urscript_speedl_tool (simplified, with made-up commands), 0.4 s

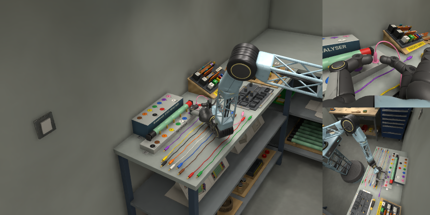R 145 1033 1677, -34 4 94, 94 4 33, 17, tips 0 -21 158, 30 124 157, 0 19 160, -30 130 152. Base. Camera 1099, -4 52 85, 100 7 0

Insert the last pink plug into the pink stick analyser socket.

speedl(in_tool([0.109, 0.021, -0.046, -0.14, -0.44, 1.11]), a=5)
rq_move(227)
set_thumb([0.000, 0.000, 0.000])
set_index([0.000, 0.000, 0.000])
set_middle([0.000, 0.000, 0.000])
set_ring([0.000, -0.004, 0.001])
set_base([0.000, 0.000, 0.000])
